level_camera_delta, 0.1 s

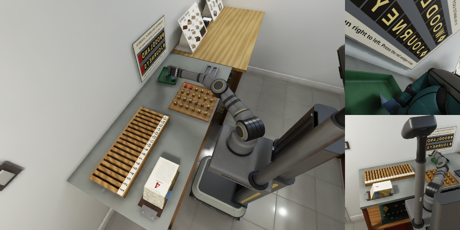R -49 823 1000, -8 94 34, -22 -35 91, 0, tips 13 33 104, 17 42 105, 4 43 105. Base. Camera 887, -3 81 59, 100 4 0

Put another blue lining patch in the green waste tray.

R501524495500500500500t501511496i499493497m500496498 B500500500
